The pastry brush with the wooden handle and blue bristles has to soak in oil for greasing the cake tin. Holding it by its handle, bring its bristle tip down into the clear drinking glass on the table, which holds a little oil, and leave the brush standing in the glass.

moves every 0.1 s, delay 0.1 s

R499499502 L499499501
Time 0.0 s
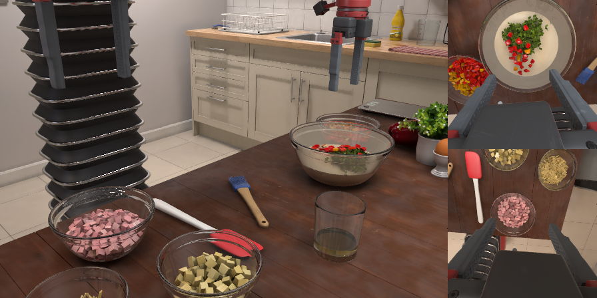C522 R460529379500600500429500429080e428467416 L568553472500600500430500429080e540481514

R504502503
R510507505500501499500
R523517510501503497500
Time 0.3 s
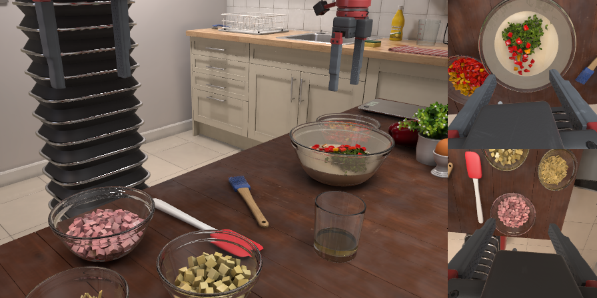C522 R460530379500600500429500429080e428468416 L568553472500600500430500429080e540481514

R536527516502505496500
R546535522503507496500
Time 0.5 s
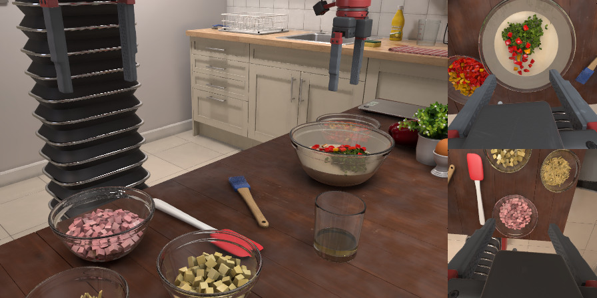C522 R463532380501600500429501430080e429469416 L568553472500600500430500429080e540481514

R551539526503507496500 L500499502
R551539529503508496500
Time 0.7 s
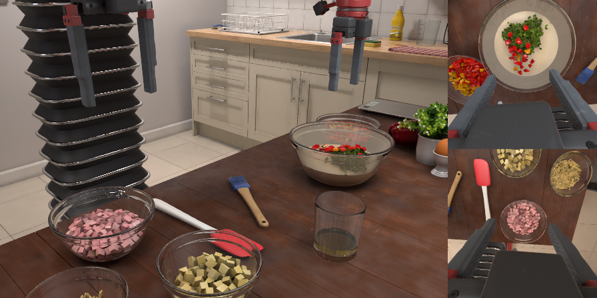C522 R470537383503600502426504433080e433472417 L568553472500600500430500429080e540481514

R550539532503508497500
R549538534503509498500e535529513 Le501500499
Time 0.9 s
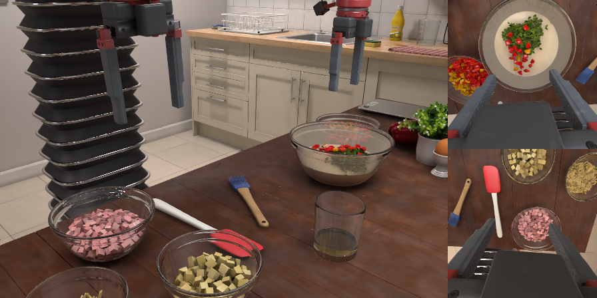C522 R480546388506600505423507437080e441478419 L568553472500600500429500429080e540481514

R547537537503509499462e537531514 Le501500499
R545537540504510500500 L499499501
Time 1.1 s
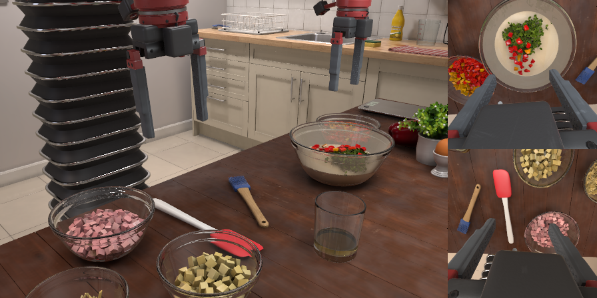C522 R488552394507600506420509441080e447483421 L568553472500600500429500429080e540481514

R543537542504510502500
R540536544503510503500
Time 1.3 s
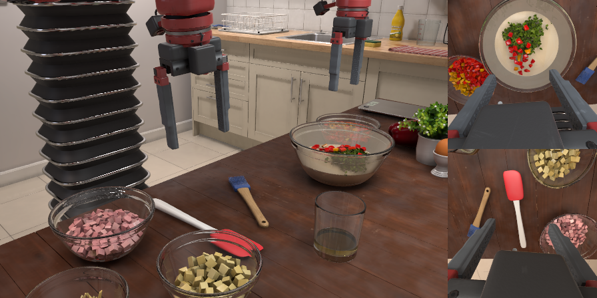C522 R494557398507599508418510444075e449485423 L568553472500600500429500429080e540481514

R537537547503510505500
R533539548503511506500
